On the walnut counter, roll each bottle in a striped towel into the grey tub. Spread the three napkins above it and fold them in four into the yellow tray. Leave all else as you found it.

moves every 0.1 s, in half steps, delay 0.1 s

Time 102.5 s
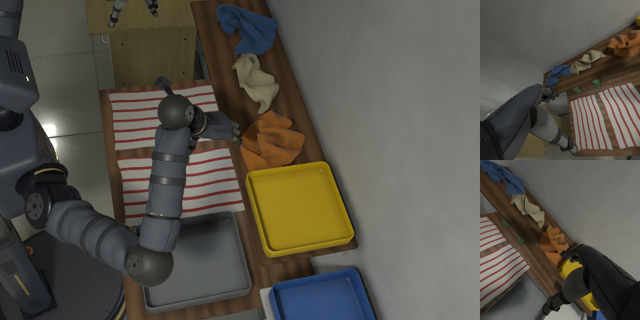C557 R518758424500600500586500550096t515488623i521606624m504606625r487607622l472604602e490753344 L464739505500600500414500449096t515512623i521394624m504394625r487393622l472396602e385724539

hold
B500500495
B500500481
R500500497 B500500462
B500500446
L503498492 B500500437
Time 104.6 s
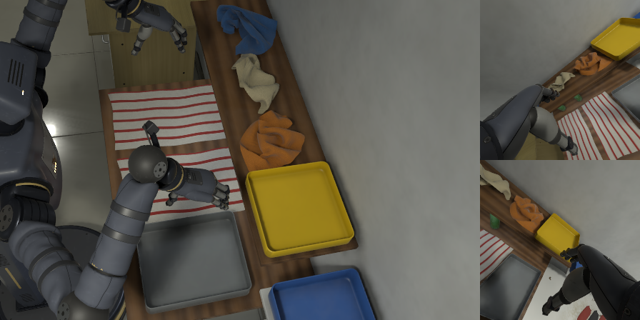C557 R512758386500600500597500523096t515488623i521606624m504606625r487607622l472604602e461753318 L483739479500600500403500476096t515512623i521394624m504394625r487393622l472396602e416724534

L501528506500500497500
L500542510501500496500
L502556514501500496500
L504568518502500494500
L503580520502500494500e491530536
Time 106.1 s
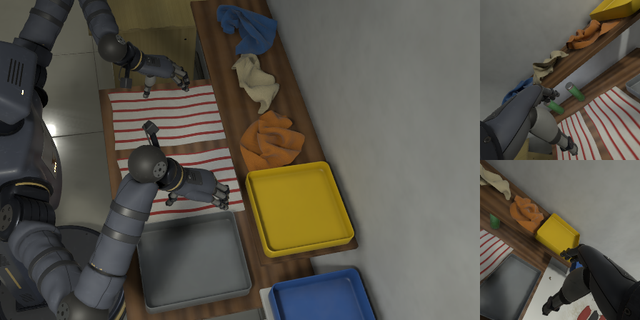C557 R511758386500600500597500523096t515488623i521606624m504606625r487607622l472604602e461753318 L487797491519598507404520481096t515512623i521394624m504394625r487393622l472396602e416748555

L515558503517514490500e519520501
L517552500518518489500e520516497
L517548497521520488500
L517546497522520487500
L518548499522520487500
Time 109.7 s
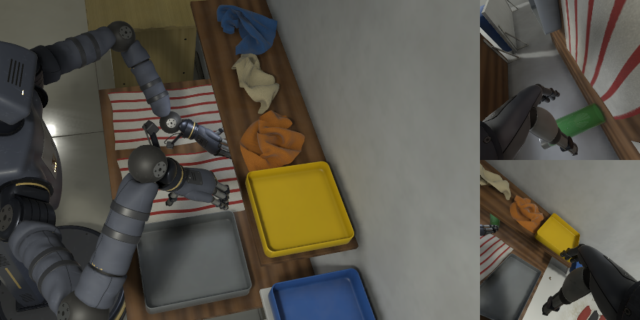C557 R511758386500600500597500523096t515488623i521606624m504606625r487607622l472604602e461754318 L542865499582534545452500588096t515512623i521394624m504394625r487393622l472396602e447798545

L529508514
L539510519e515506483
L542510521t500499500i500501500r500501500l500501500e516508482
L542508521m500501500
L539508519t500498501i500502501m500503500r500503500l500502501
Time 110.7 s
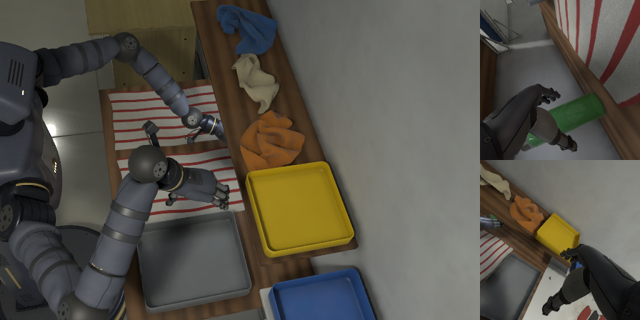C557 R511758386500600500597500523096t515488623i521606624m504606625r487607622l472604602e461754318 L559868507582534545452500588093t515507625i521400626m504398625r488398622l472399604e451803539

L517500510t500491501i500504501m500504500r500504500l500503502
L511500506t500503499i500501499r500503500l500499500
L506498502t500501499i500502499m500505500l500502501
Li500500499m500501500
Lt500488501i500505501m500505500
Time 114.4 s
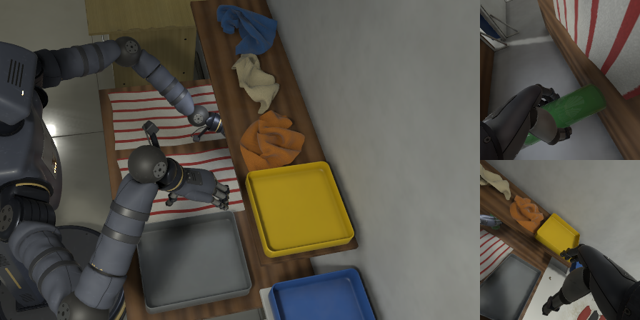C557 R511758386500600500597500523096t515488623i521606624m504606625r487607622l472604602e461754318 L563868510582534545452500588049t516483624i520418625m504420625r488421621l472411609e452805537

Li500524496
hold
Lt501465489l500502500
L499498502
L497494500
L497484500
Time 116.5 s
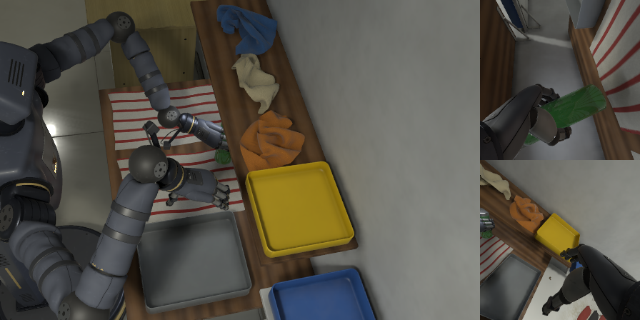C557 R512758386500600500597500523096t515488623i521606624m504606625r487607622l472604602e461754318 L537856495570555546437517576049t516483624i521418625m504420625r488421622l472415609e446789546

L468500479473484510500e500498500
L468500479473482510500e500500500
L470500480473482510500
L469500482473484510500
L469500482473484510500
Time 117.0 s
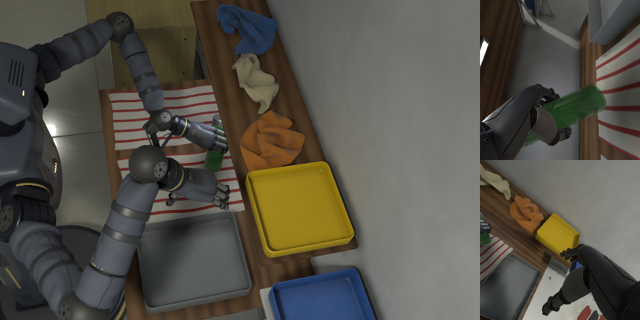C557 R512758386500600500597500523096t515488623i521606624m504606625r487607622l472604602e461754318 L529857490557572540424527560049t516483624i521418625m504420625r488422622l473416609e445790547

L470498480474484511500
L470500480474484511500
L469502482473484510500
L469500482473484510500
L470500483474482511500e497508500
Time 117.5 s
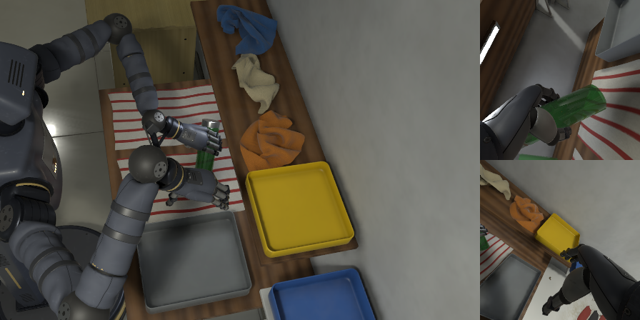C557 R512758386500600500597500523096t515488623i521606624m504606625r487607622l472604602e461754318 L520858484544585528414532540049t515483624i521418625m504420625r488422622l473416609e443794548

L469500482474484511500e496506502
L469500482473484510500e492510504
L469504482472484511500e491512506
L469504482473484510500
L470508483474484511500
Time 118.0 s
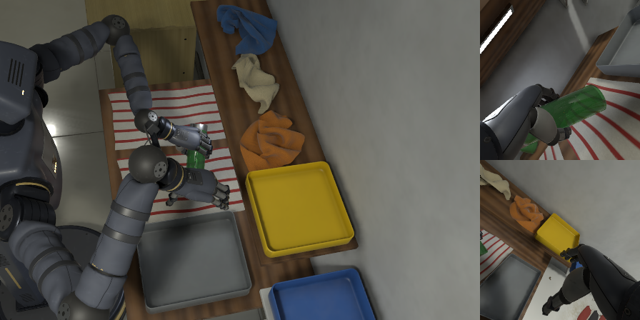C557 R512758386500600500597500523096t515488623i521606624m504606625r487607622l472604602e461754318 L511859479531595510406529516049t515483624i521418625m504420625r488421622l473416609e441797550

L473512483474482511500
L476518482473482510500
L476522482473484510500
L477526483473484510500
L479528482473484510500e491526498
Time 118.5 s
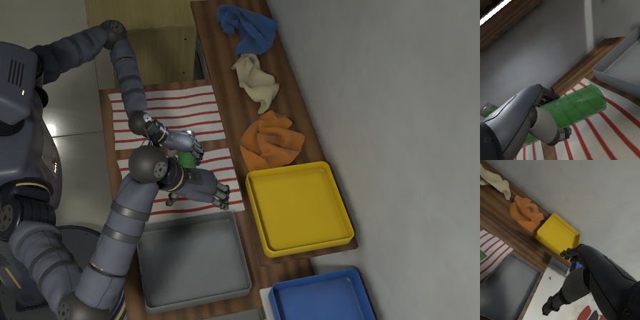C557 R512758386500600500597500523096t515488623i521606624m504606625r487607622l472604602e461754318 L504864473522597490403522495049t515484624i521418625m504420625r488421622l473416609e438805550

L479530485476484509500
L481530486478486509500
L484532488481488509500
L489532492484492505500
L492532494490494503500
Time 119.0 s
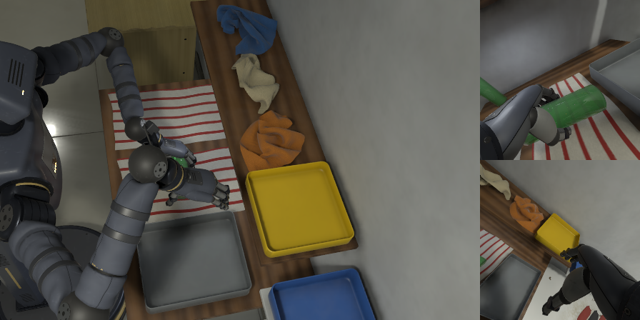C557 R512758386500600500597500523096t515488623i521606624m504606625r487607622l472604602e461754318 L499872469516595473403511479049t515484624i521418625m504420625r488421622l473416609e435812550

L495528496494496501500
L497522498497498500500
L498518499e502504497
L498512499
L500506500
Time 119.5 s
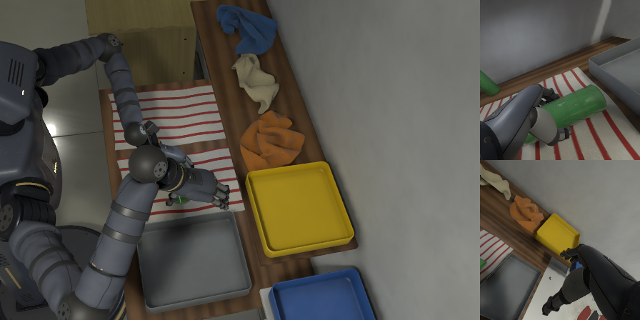C557 R512758386500600500597500523096t515488623i521606624m504606625r487607622l472604602e461754318 L498879468516594469403509476049t515484624i521418625m504420625r488421622l473416609e435816549

hold
hold
hold
L498500499
L498502496
L498504496
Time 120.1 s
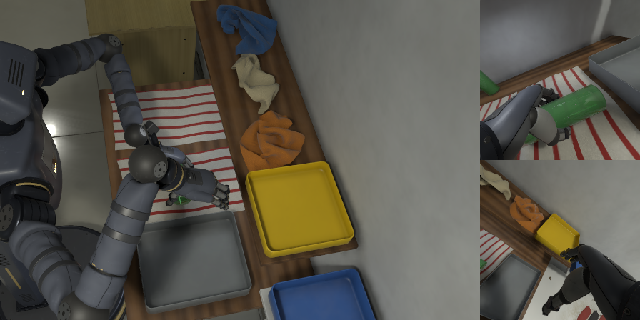C557 R512758386500600500597500523096t515488623i521606624m504606625r487607622l472604602e461754318 L498880468516594469403509476049t515484624i521418625m504420625r488421622l473416609e435816548

L498506496l499501500
L498506496
L498506496
L498504496
L500504497
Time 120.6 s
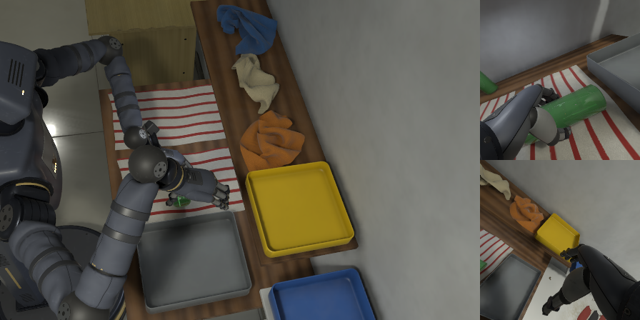C557 R512758386500600500597500523096t515488623i521606624m504606625r487607622l472604602e461754318 L497882467516594469403509476049t515484624i520418625m504420625r488421622l472416609e435818547

L500504500
L500506500
L498506499
L498504499
L500504500
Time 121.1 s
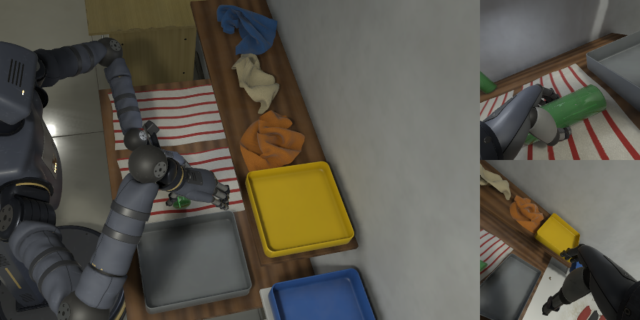C557 R512758386500600500597500523096t515488623i521606624m504606625r487607622l472604602e461754318 L497884466516594469403509476049t515484624i520418625m504420625r488421622l472416609e435819547

L500506500
hold
hold
L499502502t500472494i500518498m501507499r500504499
Lt500490499i500506500m500503500r500501500
Lt500501500i500499500m500499500r500499500l500499500
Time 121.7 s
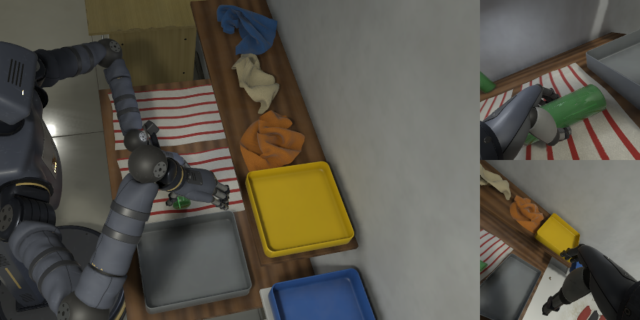C557 R511758386500600500597500523096t515488623i521606624m504606625r487607622l472604602e461754318 L497885466516594469403509476049t515484624i521418625m504420625r488421622l472416609e435820547

Lt500502500i500498500m500498500r500498500l500497500
Lt500503500i500497500m500496500r500496500l500498500
L500500500i500497500l500498500
Lt500507500i500495500m500496500r500495500
Lt500506500i500498500m500499500l500499500
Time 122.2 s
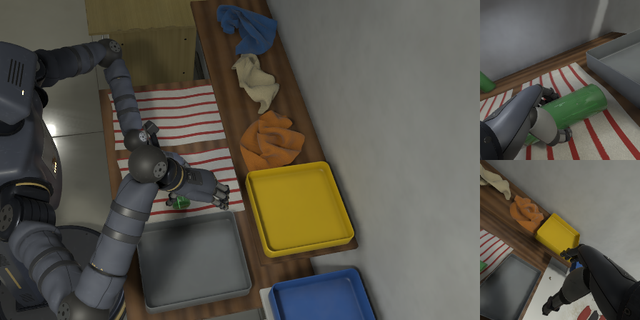C557 R511758386500600500597500523096t515488623i521606624m504606625r487607622l472604602e461754318 L497885466516594469403509476060t515489624i521413625m504415625r488416622l472413609e435820547

Lt500503500i500502500
hold
Lt500502500i500499500m500497500r500497500l500497500
hold
hold
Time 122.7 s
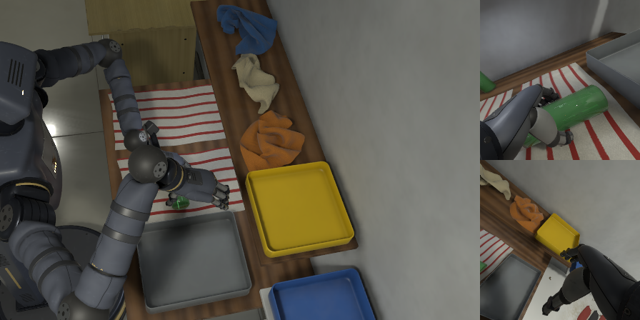C557 R511758386500600500597500523096t515488623i521606624m504606625r487607622l472604602e461754318 L497885466516594469403509476065t515493624i521413626m504413625r488413622l472410609e435820547

hold
Lt500504500i500496500m500496500r500496500l500497499
hold
Ll500498499
hold
Lt500503500i500497500m500497500r500497500l500497499
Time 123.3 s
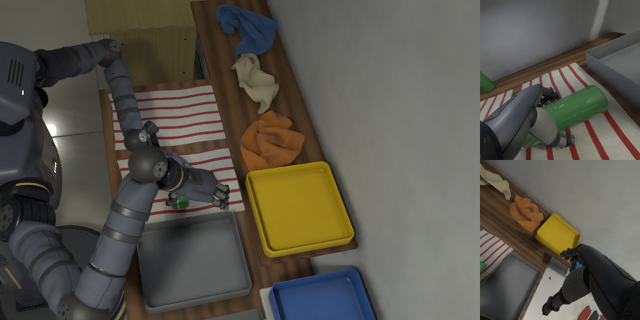C557 R511758386500600500597500523096t515488623i521606624m504606625r487607622l472604602e461754318 L497885466516594469403509476074t515498624i521408626m504408625r488408622l472407608e435820547

hold
hold
hold
Lt500504500i500497500m500497500r500497500l500498499
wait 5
R500506503 L500498500
R499514504t500501500r500498500l500499501 L499494502
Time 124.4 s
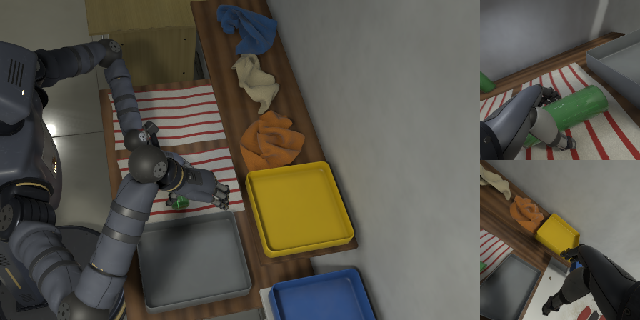C557 R511758386500600500597500523096t515488623i521606624m504606625r487607622l472604602e461754318 L497885466516594469403509476086t515504624i521403626m504403625r487402622l472403606e435820547

R500526510500498500500t500506502i500497501m500498500 L499490502
R501538516500496500500t500502501m500497500r500497500l500498501 L498486503
R501554518500496500500t500508502i500497501m500498500r500498500 L496480505
R501566523500496500500t500503500i500496500m500496500r500496500 L498476506
R501576528500496500500t500503501i500498501m500499500l500498501 L497472508e500480510
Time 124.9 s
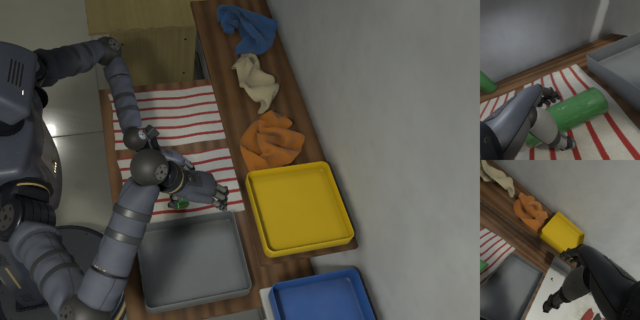C557 R512766389500600500597500525096t515492624i521603625m504604625r488603622l472602603e462757317 L497882467516594469403509476086t515504624i521403626m504403625r487402622l472403606e434818548

R502582531500494500500t500510502i500494501m500497500r500495500l500496502 L497468508e500476513
R502584531500494500500t500501500i500497500m500495500l500499500e505520496 L494468508e499478512
R500584530500494500500i500497499r500495500l500498501e507518498 L494470508t500498500m500501500r500501500l500499500
R496582532500494500500t500497498i500499499m500495500l500497502e512518501 L492472511502502501500i500501500
R492584534t500501499i500496500m500495500r500496500l500494503e515520503 L488474513503502502500t500497500i500502500m500502500r500502500l500501500
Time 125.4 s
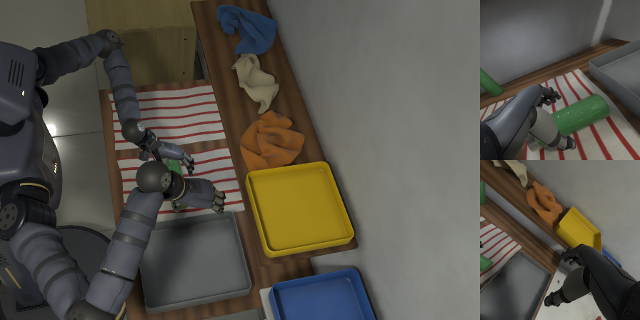C557 R512790398500600500595500531084t515497625i521596625m504597625r488596622l472599605e465764316 L496873469516594469403509476085t515503624i521403626m504403625r487403622l472403606e433812552

R487582535502496501500t500503499i500496500m500495500r500497500e515518506 L484480515505504504500t500495501i500502500m500502500
R483580537500494500500t500504500i500495500m500495500r500496500l501498501 L481484519506506505500t500497500i500502500m500503500r500503500l500499500
R479578539500494500500t500505500l501498501 L477486521508506506500t500495500m500501500l500502501
R478578541500494500500t500509501i500496500m500497500r500496500l500496502 L472488524509506504500t501488500i500506500m500503500r500504500l500504502
R475578541501494498500t500503500m500497500l500498501 L472490524511506506500t500499500i500501500m500501500l500502501
